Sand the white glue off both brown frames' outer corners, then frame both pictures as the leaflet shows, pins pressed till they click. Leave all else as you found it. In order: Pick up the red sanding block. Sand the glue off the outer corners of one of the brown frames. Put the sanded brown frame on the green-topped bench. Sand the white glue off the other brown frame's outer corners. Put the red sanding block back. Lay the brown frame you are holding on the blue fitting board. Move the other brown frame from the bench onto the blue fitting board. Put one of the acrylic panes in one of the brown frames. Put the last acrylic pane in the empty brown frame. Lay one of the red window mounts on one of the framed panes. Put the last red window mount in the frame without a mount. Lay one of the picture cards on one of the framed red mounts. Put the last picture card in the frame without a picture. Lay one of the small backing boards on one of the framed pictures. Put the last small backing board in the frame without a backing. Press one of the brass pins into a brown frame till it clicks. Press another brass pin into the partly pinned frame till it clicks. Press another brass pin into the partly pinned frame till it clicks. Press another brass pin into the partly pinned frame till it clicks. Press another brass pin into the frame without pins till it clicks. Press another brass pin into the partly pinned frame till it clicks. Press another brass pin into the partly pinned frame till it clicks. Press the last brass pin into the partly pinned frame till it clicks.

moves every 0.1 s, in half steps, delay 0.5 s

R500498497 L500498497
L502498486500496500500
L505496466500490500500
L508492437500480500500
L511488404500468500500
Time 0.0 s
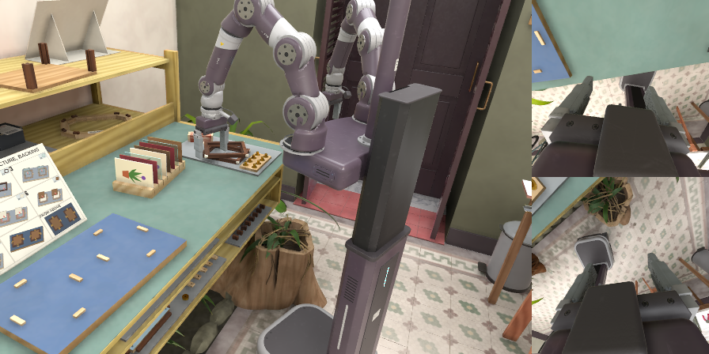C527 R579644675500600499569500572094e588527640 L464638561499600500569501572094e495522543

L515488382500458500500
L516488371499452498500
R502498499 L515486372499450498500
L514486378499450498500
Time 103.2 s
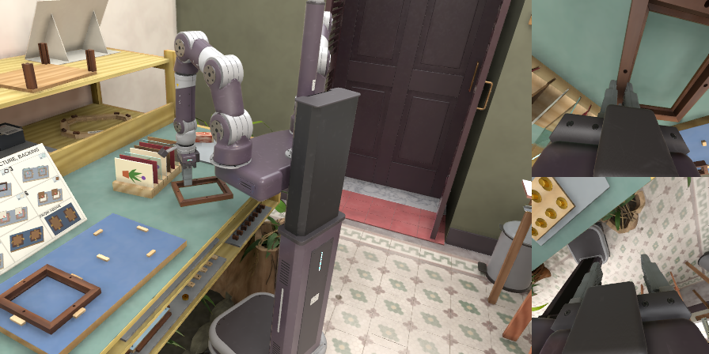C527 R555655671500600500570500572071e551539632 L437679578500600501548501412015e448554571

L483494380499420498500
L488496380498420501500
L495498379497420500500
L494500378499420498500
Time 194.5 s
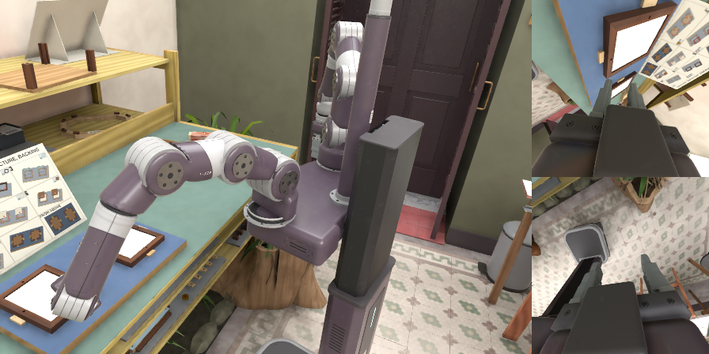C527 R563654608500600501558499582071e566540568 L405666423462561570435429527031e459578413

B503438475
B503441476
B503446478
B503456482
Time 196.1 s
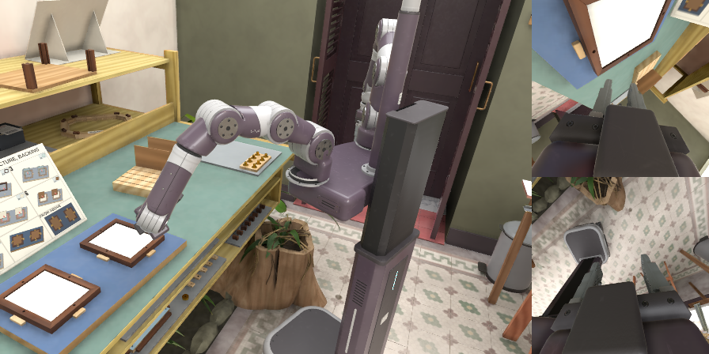C527 R614654651500600501570499572071e610540612 L428666495474561575440429537031e480578476

L500490597492484566500
L500492607484484569500
L501494612474484566500
L502496613469486563500
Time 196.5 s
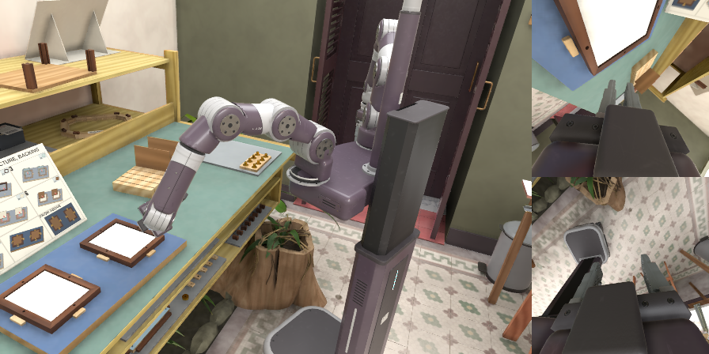C527 R614654652500600501570499572071e610540612 L428666499467558575446424536019e481577477

L504496616463490555500
L506496622459494548500
L509498623456496538500
L509500623453498530500
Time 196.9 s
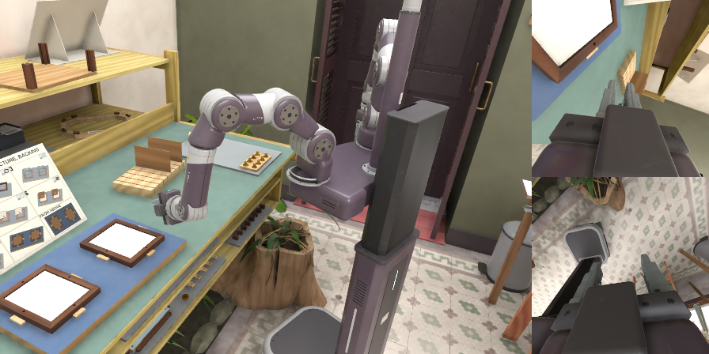C527 R615654652500600501570499572071e610540612 L427664519437540567482409537019e480576487

L509500623448498521500
L509502623444498515500
L508504621440500507500
L508504621438500501500
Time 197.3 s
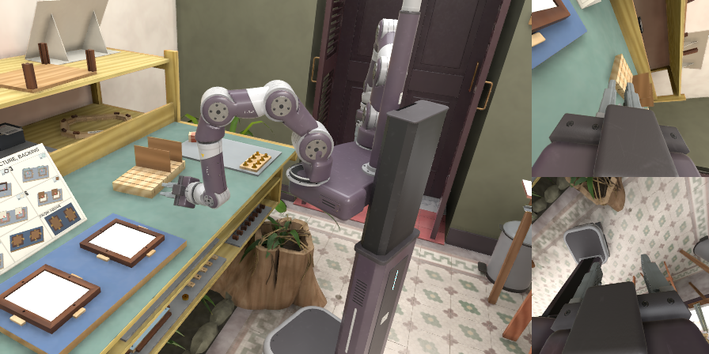C527 R614654652500600501570499572071e610540612 L427664544419525553514421560019e475581513

L510504617441500494500
L510504617448500491500
L502506603467502492500
L491508582481506494500
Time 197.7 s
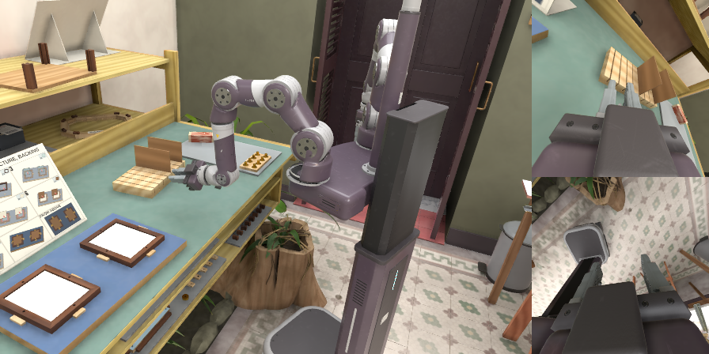C527 R614655652500600501570499572071e610540612 L428665571414529541524453585019e482580546

L481508549
L480506520497502500500
L487502502
hold
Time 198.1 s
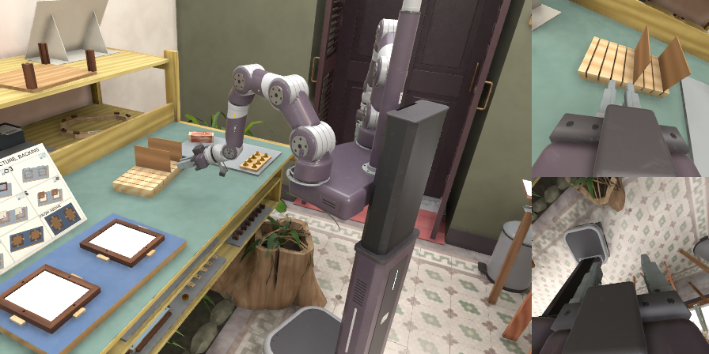C527 R614655652500600500570499572071e610540612 L430666598414545525524492597019e495575567

hold
L500498497
hold
hold
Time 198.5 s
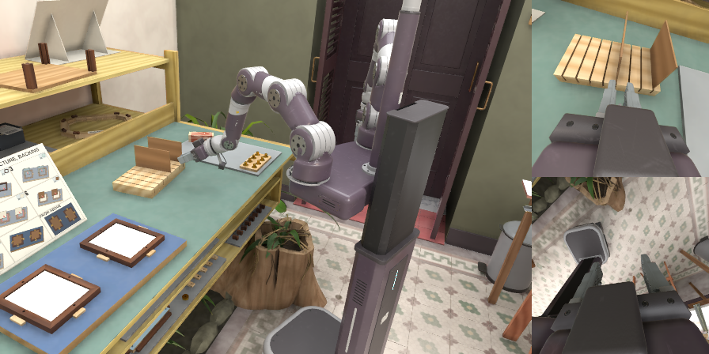C527 R614655652500600500570500572071e610540612 L427668611416550523526501596019e496579573

L498500497
L498500494
L498498494
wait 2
L499500498
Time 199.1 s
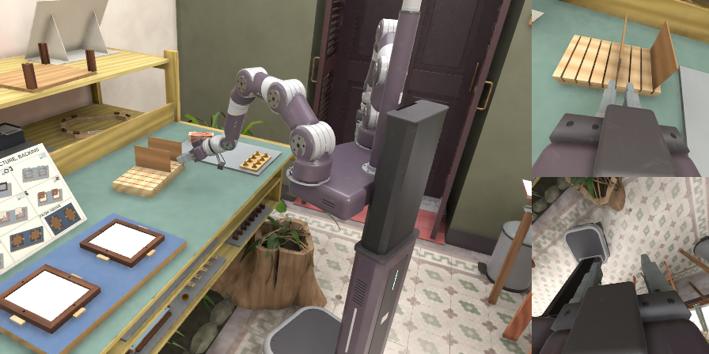C527 R614655652500600500570500572071e610540612 L426668611416550523527501596019e496579573

L487504500
L473508500502500499500
L458512504
L450516507
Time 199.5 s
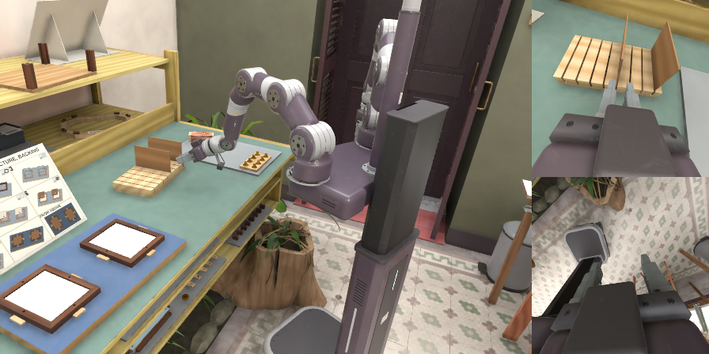C527 R614655652500600500570500572071e610540612 L426668610416550523527501596019e495579572

L458512507
L472508506
L487502502
L497498500
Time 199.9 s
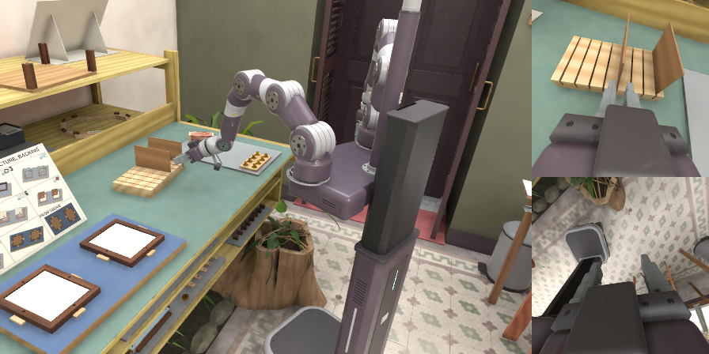C527 R615655652500600500570500572071e610540612 L422670611416550523527500596019e494581572

hold
L502498499500500500481
hold
hold
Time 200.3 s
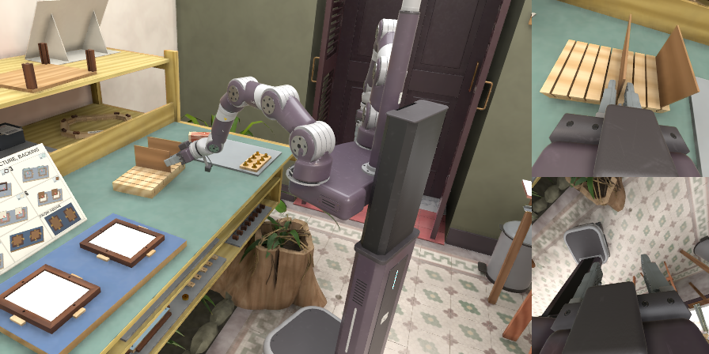C527 R614655652500600500570500572071e610540612 L413673613416550523527500596019e489587571

hold
hold
hold
L500494497
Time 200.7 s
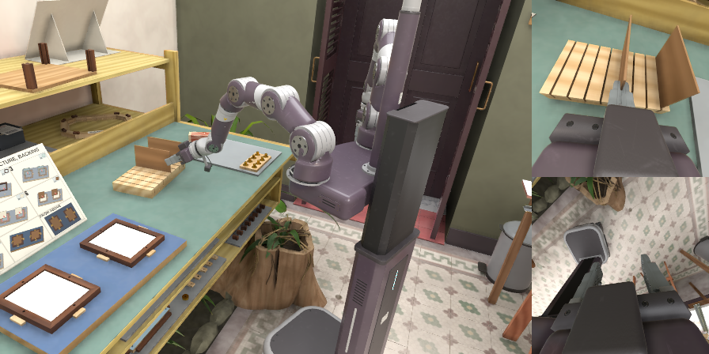C527 R614655652500600500570500572071e610540612 L413672613416550523527500596003e489587571

L500488497
L500476497
L508468497
L526464491
L546462485
L575462477
L600464471
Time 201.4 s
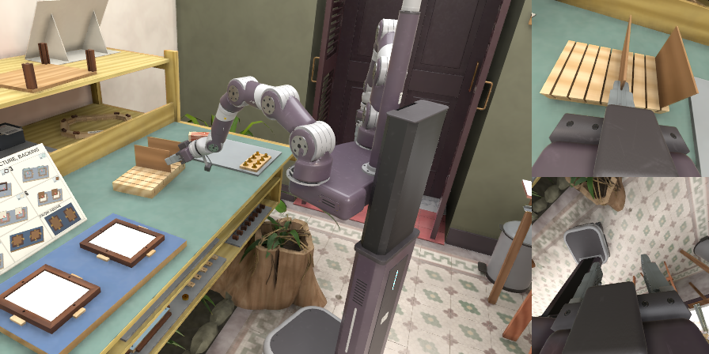C527 R614655652500600500570500572071e610540612 L413672613417550523527500596002e489586571

L615466467
L617470463
L605472454496500501500
L581476445493502500500
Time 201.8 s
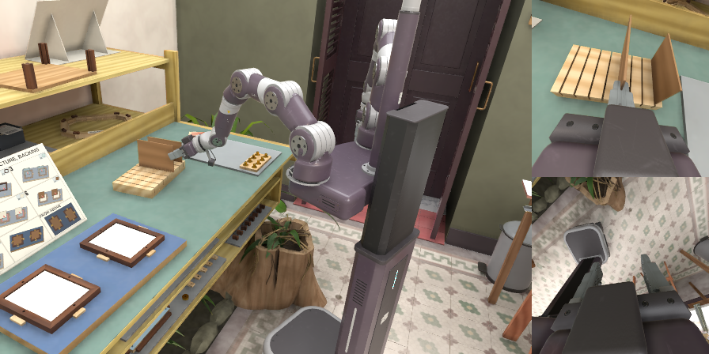C527 R614655652500600500570500572071e610540612 L419665611417550523527500596002e493578570

L543482423484506499500
L502488402476510498500
L470490385472514499500
L455494379469514498500
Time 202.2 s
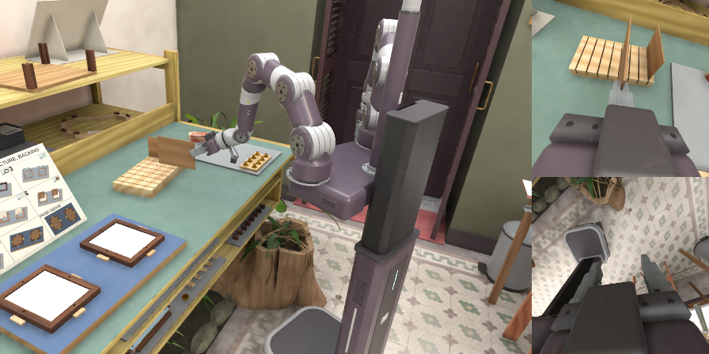C527 R615655652500600500570500572071e610540612 L443658605417550524527500596002e506565570

L450494375469514498500
L450494375469514498500
L451492377467514499500
L450492375466514498500
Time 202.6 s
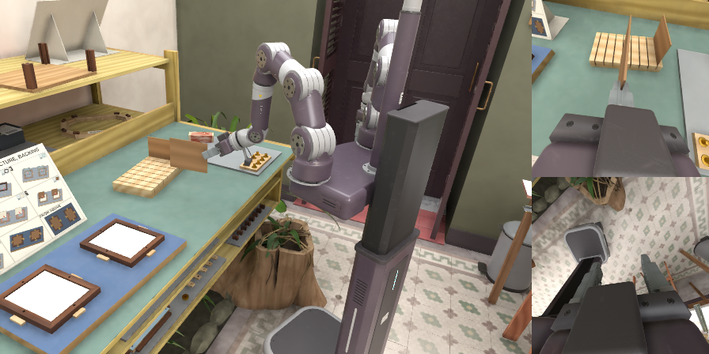C527 R615655652500600500570500572071e610540612 L453654589418553522532510594002e510557563

L448492379467514499500
L448492379467516499500
L448492379467516499500
L447492378466514498500
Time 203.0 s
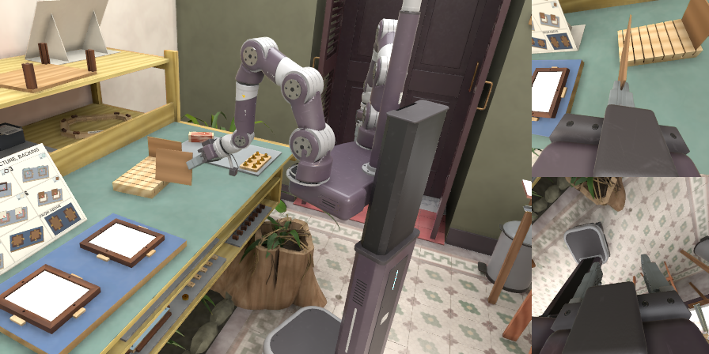C527 R614655652500600500570500572071e610540612 L442653563421559519543531585002e499552545

L446490381467514499500
L445490379467516499500
L445490379466516501500
L444492377464516499500
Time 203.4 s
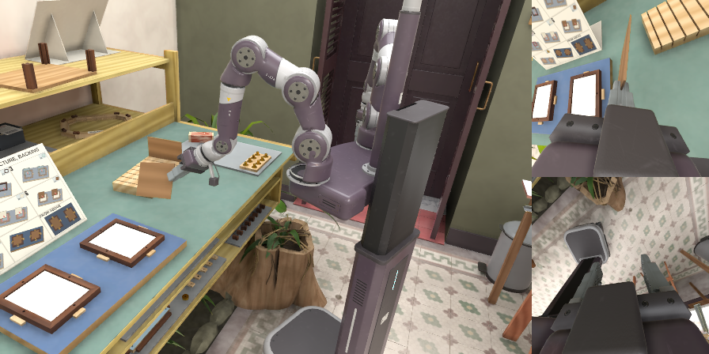C527 R614655652500600500570500572071e610540612 L431651537424564513553550569002e494549526

L445492379464514499500
L444492377466516501500
L443490380466516501500
L443492380464516499500
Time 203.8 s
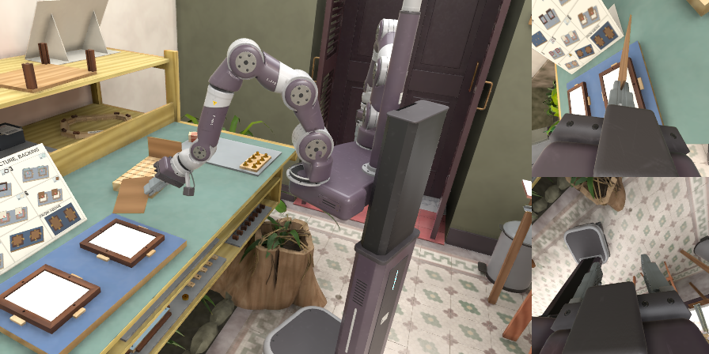C527 R614655652500600500570500572071e610540612 L420650510426567506561563547002e491549511

L442492379464516499500
L443492380466516501500
L443492383470514503500
L445494389474512502500
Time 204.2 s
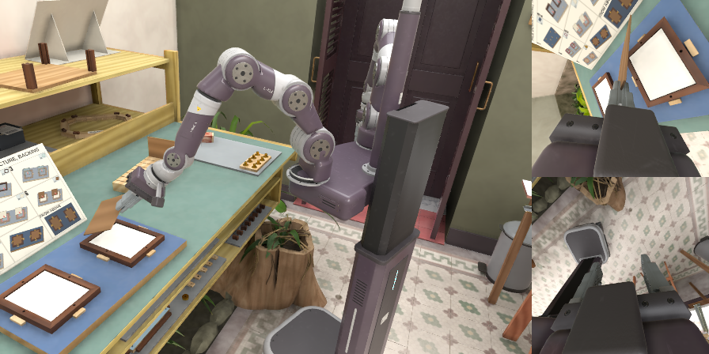C527 R614654652500600500570500572071e610540612 L408649483427568497566572521002e488554498

L454504405481508502500
L465514429488504501500
L477516459494502502500
L489512488
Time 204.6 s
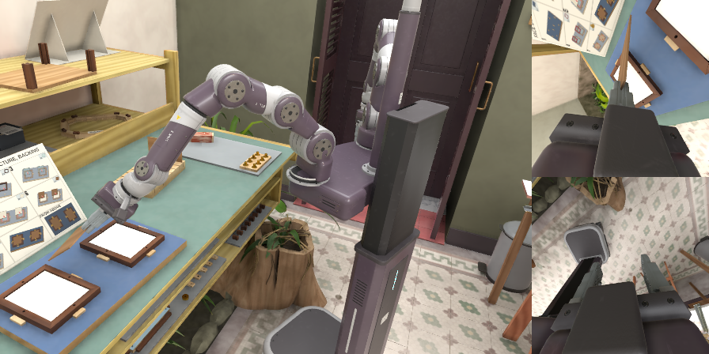C527 R614654652500600500570500572071e610540612 L396648457428568489569572493002e483562487

L496506501
L498500504
hold
hold
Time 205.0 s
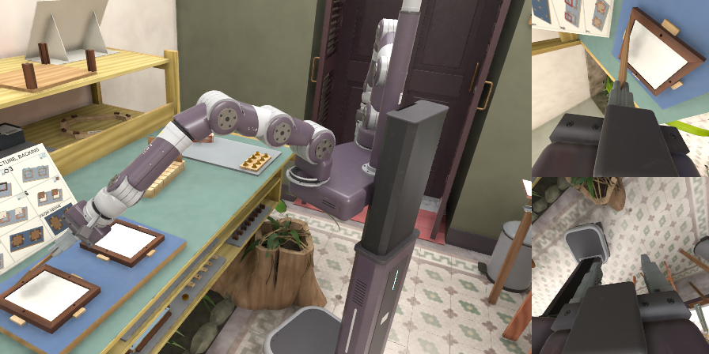C527 R614654652500600500570500572071e610540612 L387650436427566484568570478002e479576477

hold
hold
L502498503
L505496506
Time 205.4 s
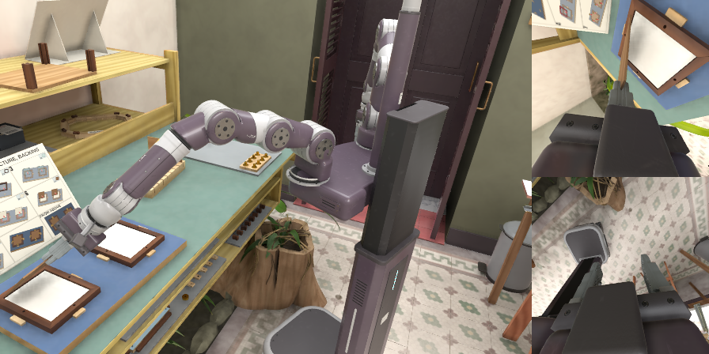C527 R614654652500600500570500572071e610540613 L386652434426566483568570477002e478579476

L504496505
hold
hold
L502504506500500503500
L502512509498500504500
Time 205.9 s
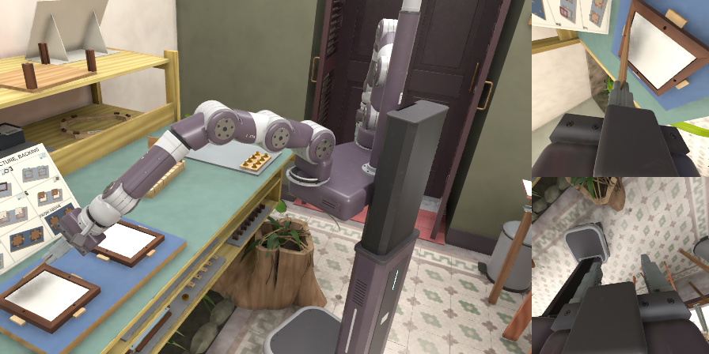C527 R614654652500600501570499572071e610540612 L386652434426566483568570477002e478579476

L502514506
L501512502
L499506496
L498500491498498501500
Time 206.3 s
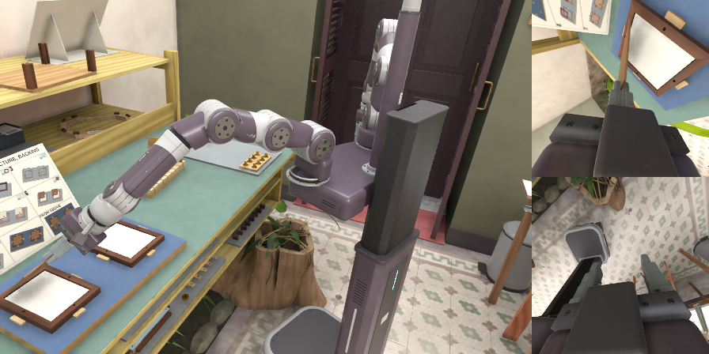C527 R614654652500600501570499572071e610540612 L386652434426565483567570477002e478579476

L499500498496500501500
L502502506492500503500
L503502510491500504500
L504502509491500504500
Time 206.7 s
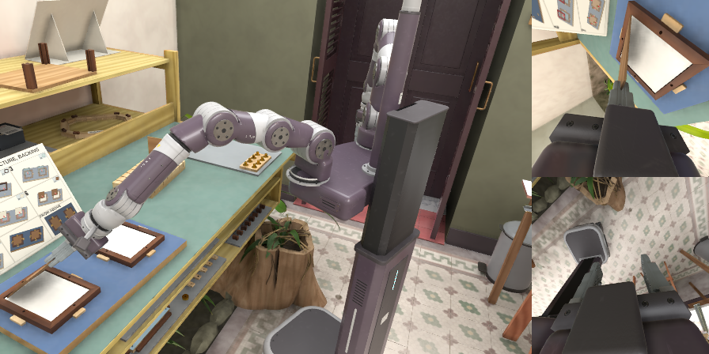C527 R614654652500600501570500572071e610540612 L386656435425564483567571477002e477581476

L502502509494500502500
L499500506
L501498504
hold
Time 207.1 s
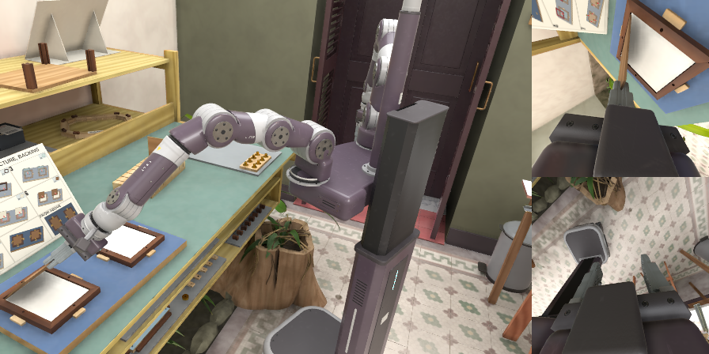C527 R614654652500600501570499572071e610540612 L385656435424562480565571474002e477582476

hold
hold
hold
hold
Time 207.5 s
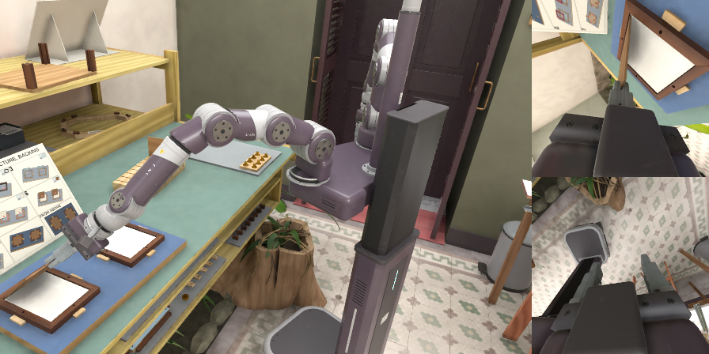C527 R614654652500600501570499572071e610540612 L385657436424561478565571472002e477582478

hold
L504498502
hold
hold
L503498500500500500528
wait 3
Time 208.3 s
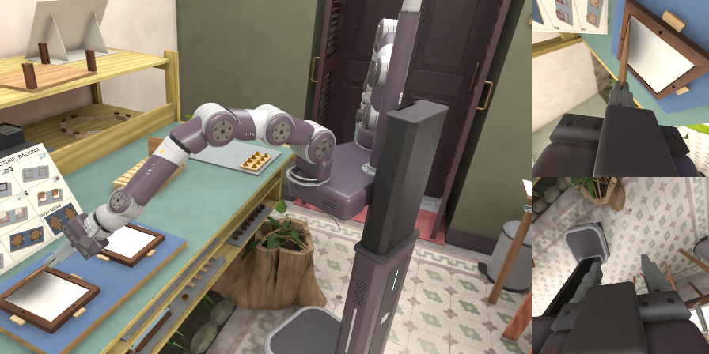C527 R614654652500600501570499572071e610540612 L385657436424561478564571472002e477582478

L504498502
L512512499
L521528495
Re500502500 L524540492e500518487
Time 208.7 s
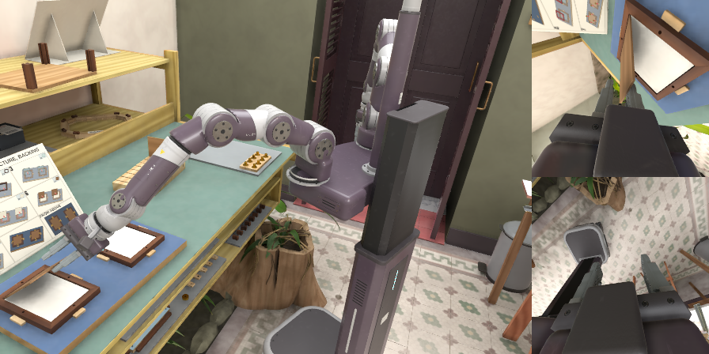C527 R614654652500600501570499572071e610540612 L385657436424561478564571472030e477582478

L524548492e499524488
L522552493e499532488
L519548496e500532490
L516532495
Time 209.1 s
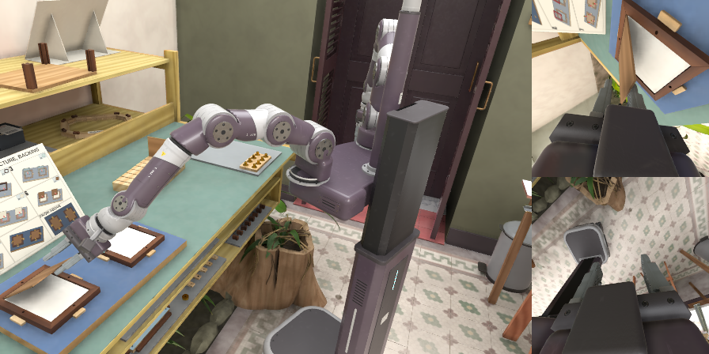C527 R614654652500600500570500572071e610540612 L386660436424561478565571472031e477582478

L519522496
L521508495
L521500492
L523498491
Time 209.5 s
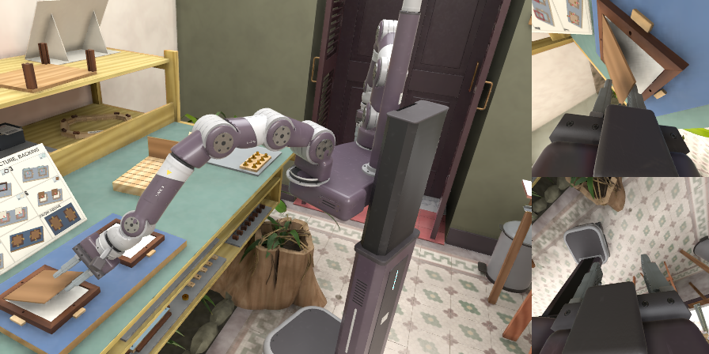C527 R614654652500600501570499572071e610540612 L391670434424561478564571472031e477588475

L526496491
L533482488
L542466483
L542454483
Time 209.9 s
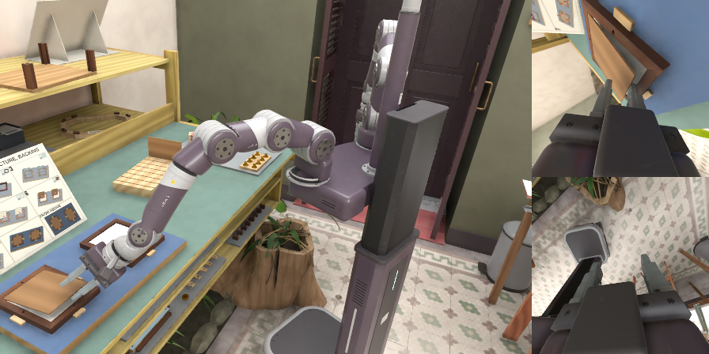C527 R614654652500600501570499572071e610540612 L395675433424561478564571472031e478591473

L533452488
L518470494
L506490498
hold
